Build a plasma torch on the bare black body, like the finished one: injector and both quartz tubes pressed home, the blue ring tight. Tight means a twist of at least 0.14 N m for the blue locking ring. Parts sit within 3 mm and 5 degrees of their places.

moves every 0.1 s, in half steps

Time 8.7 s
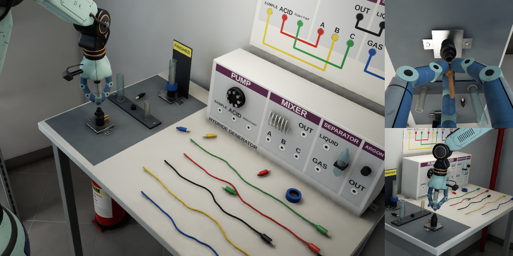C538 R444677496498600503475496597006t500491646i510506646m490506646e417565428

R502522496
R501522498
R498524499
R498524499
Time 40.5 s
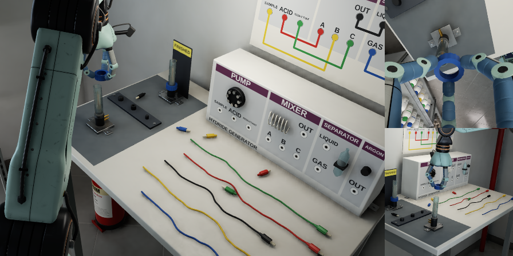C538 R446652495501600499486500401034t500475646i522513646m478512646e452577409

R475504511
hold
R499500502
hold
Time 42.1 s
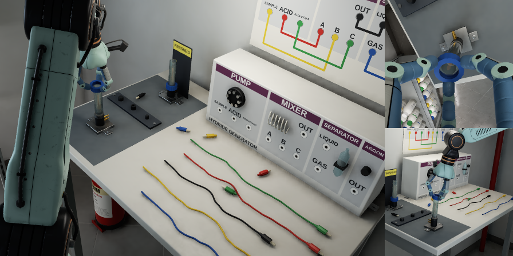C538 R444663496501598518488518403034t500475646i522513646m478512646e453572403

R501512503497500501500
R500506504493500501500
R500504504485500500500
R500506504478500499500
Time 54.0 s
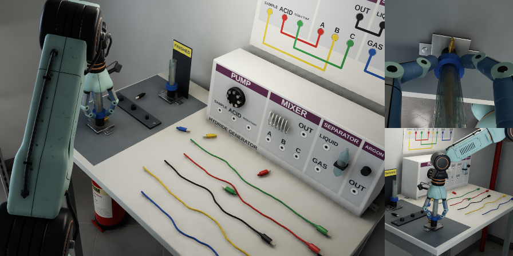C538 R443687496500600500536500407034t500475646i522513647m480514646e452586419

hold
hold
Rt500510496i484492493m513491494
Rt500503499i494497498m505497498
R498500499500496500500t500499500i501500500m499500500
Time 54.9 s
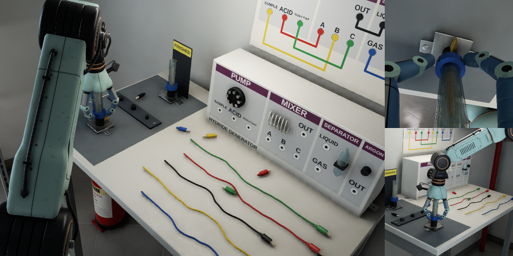C538 R443687496500600500548500412043t500471646i526515647m476516646e452586419

R500500500500404500500t500499500i501501500m498501500
R500500500500392500500t500499500m498500500
R500500500500392500500t500499500
R502500501501392498500t500499500
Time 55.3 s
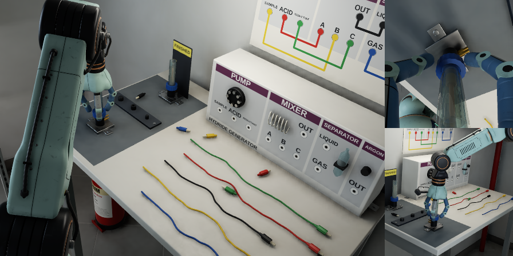C538 R443687496500600500598500481046t500469646i527516647m474516646e452586419

R502500501499392497500m499500500
R500500500498392499500
R500500500500394500500
R500500500500392500500t500499500
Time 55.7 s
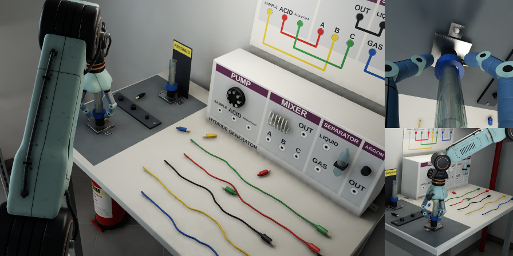C538 R443687496500600500580500559047t500469646i527516647m473516646e452586418

R500500500498394499500
R500500500498392499500
R500500500500394500500
R500500500500392500500
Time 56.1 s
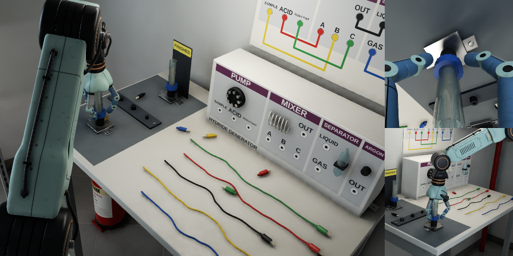C538 R443687496500600500511500599048t500468646i527516647m473516646e452586419

R500500500499392497500
R500500500499392497500
R500500500500390500500
R500500500500392500500
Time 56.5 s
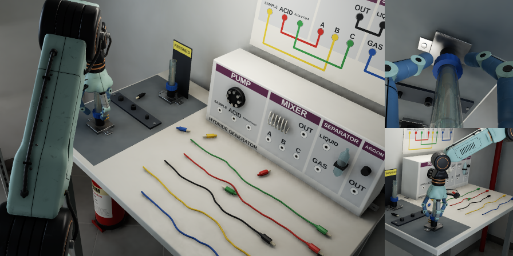C538 R443687496500600500434500575048t500468646i527516647m473516646e452586419

R500500500498392499500
R500500500498392499500
R500500500500396500500
R500500500501416498500
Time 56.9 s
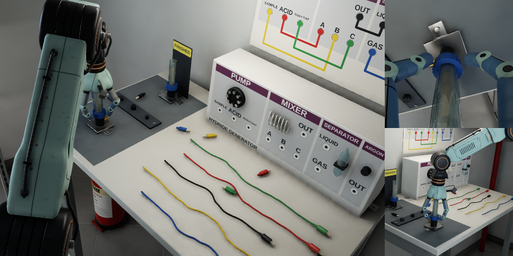C538 R443687496500600500400500506048t500468646i527516647m473516646e452586419

R500500500501440498500
R500500500500466500500
hold
hold
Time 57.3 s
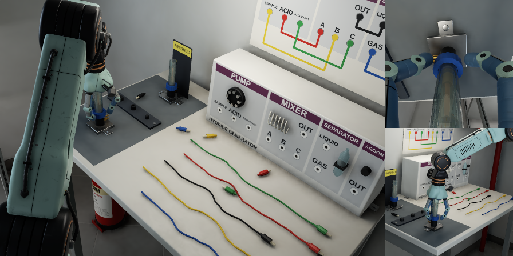C538 R443687496500600500401500484048t500468646i527516647m473516646e452586419

Rt500504500i495497499m503498500
R500500500500502500500
R500500500500504500500t500504500m503498500
Rt500501500i496498500m504498500
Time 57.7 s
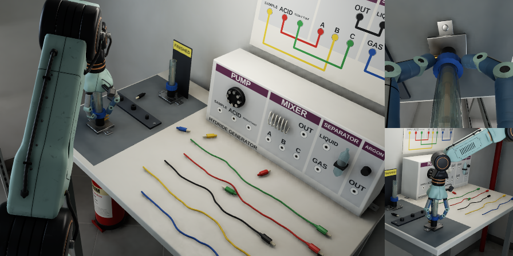C538 R443687496500600500401500486040t500471646i523514646m476514646e452586419

R500500500500502500500t500499500i499499500m503498500
R500500500500506500500i501500500m503498500
R500500500500522500500t500503499i497498499m502498499
R500500500500542500500t500509497i489494496m510494496
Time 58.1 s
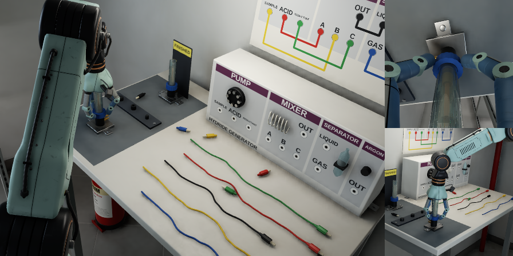C538 R443687496500600500400500498038t500471646i523513646m478513646e452586419

R500500500500572500500t500515495i482490492m516490492
R500500500500596500500t500515495i481490491m518489491
R500500500500606500500t500512495i484491492m516490492
R500498500501608503500t500513495i482490491m517489491
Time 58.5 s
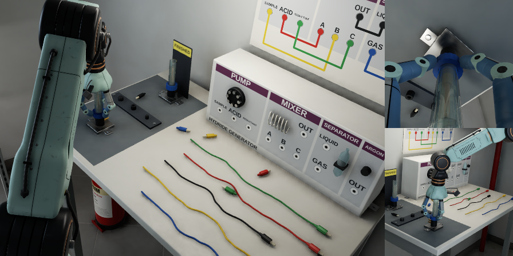C538 R443687496500600500424500565034t500474646i521512646m479513646e452586419

R500498500501608503500
R499500497500606500500
R499498497500608500500
R499498497500610500500
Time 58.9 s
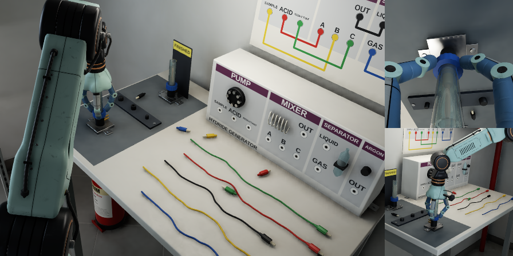C538 R443687496500600500497500600034t500474646i521512646m478513646e452586419

R499498497502608501500
R499498497502606501500
R499498497501608503500
R496498498501608503500
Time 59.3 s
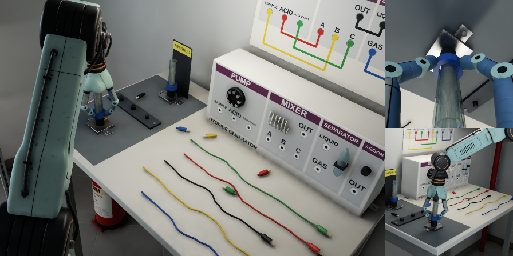C538 R444687496500600500571500571034t500474646i521512646m479514646e452586419

R496498498500610500500
R496498498500608500500
R496498498502608501500
R496498498502610501500
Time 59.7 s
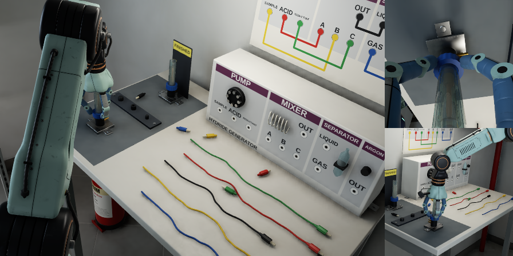C538 R444687496500600500600500495034t500475646i521513646m479514646e452586419

R496498498501610503500
R496498498501608503500
R496498500500608500500i481490490m517487491
R496498500500604500500
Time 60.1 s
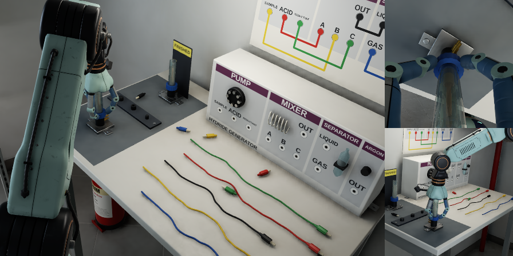C538 R444687496500600500564500423034t500475646i522513646m479514646e452586419

R497498501500586500500
R497498501500562500500
R497498501502534501500
R497498501502510501500
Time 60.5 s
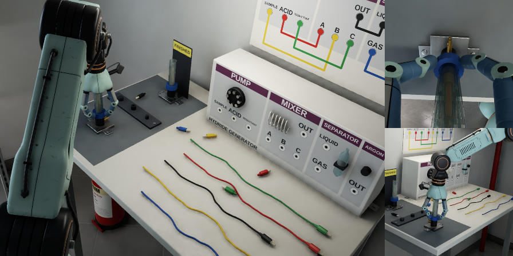C538 R444687496500600500530500405034t500474646i522513646m480514646e452586419

R497498501500502500500
Ri480491490m516488492
hold
Rt500509497i484493493m512491494
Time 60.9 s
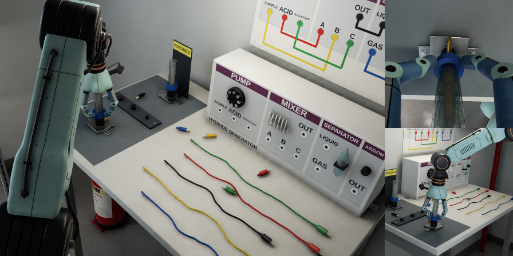C538 R444687496500600500530500405034t500474646i521513646m479514646e452586419

R497498501500498500500t500503499i495497498m504497498
R497498501500496500500t500499500i501500500m499500500
Rt500497500i503501500m497502500
R497498501500494500500t500496500i503502500
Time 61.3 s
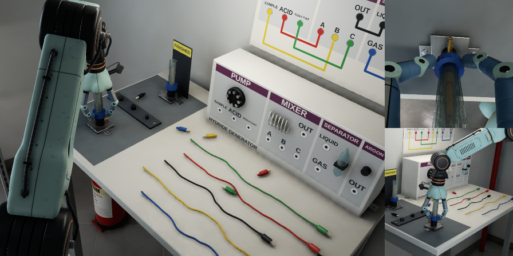C538 R443687496500600500531500405040t500472646i524514647m477515646e452586419

R498500499500476500500m498501500
R500500500500452500500t500499500
R500500500500424500500
R500500500500402500500
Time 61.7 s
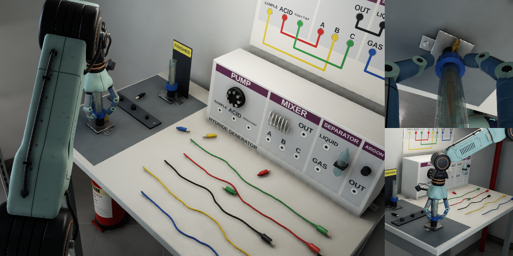C538 R443687496500600500570500428043t500470646i526516647m476516646e452586419

R500500500500390500500i501500500m498501500
R500500500500390500500t500499500
R500500500499390497500i501500500m498500500
R502500501499388497500i501500500
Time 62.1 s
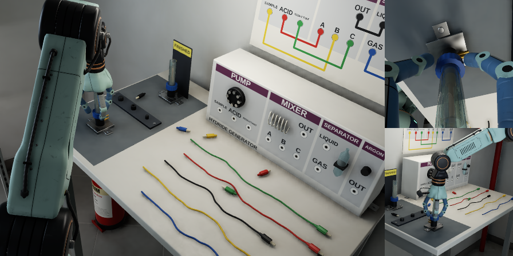C538 R443687496501600500600499504045t500469646i527516647m474516646e452586419

R500500500500390500500m498500501
R500500500500388500500t500499501
R500500500498390499500
R500500500498388499500
